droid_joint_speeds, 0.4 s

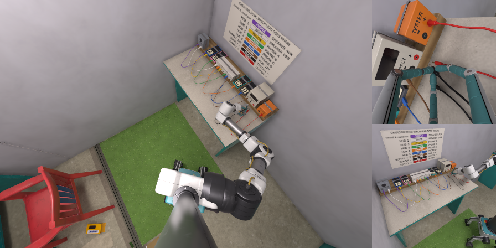R joints 44 30 -73 83 4 -93 -71, 679 -325 51, 45 -62 -64, -38 52 -76, 6, tips 0 -7 199, 10 4 199, -10 4 199. Torso joints 488. Base. Camera 30 -1 1141, 35 10 -93, 24 -97 -1

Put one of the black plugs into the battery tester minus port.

[0.10, 0.32, 0.04, 0.52, 0.22, 0.05, -0.36, 1.00, 0.000, -0.003, 0.001, 0.000, 0.000, 0.000, 0.000, 0.000, 0.000, 0.001, 0.000, 0.000, 0.000]
